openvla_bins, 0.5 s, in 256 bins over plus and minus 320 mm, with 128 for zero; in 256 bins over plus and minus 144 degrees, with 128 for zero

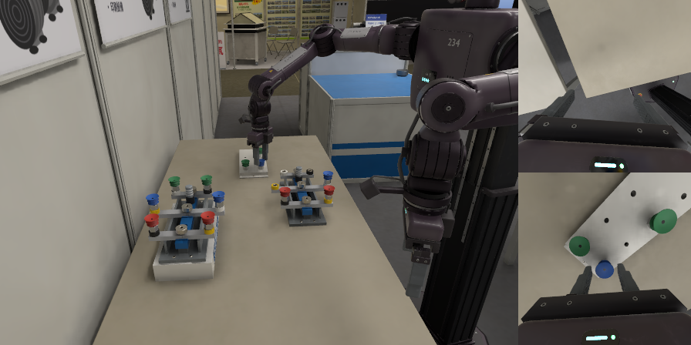R 7 -50 1372, 2 90 43, 57 -37 74, 47. L 264 162 615, 2 90 44, 30 -42 86, 110. Base. Camera 609, -2 -90 -44

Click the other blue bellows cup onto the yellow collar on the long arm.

128 133 131 128 128 128 109 128 128 128 128 128 128 255 128 128 128
